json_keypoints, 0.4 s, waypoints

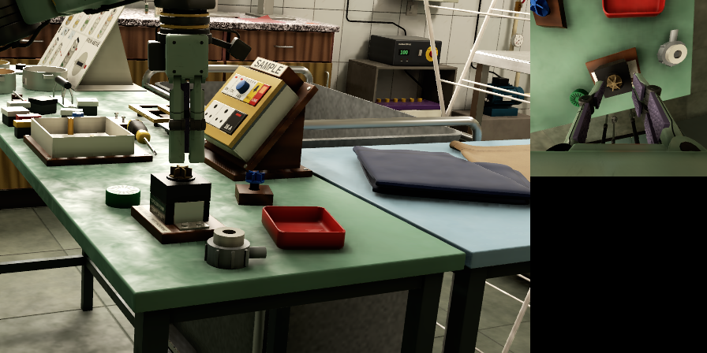R 724 -167 918, 5 -2 -100, -28 -96 1, 46. Base. Camera 317 -1175 1167, 45 86 -25, 89 -45 8
{"arm": {"points": [718.1, -164.8, 1038.2, 732.7, -135.7, 918.2, 714.6, -198.8, 918.6]}, "base": [0.0, 0.0, 0.000]}

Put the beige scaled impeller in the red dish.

{"arm": {"points": [723.8, -158.2, 1012.4, 732.7, -126.8, 892.3, 714.6, -189.9, 892.5]}}
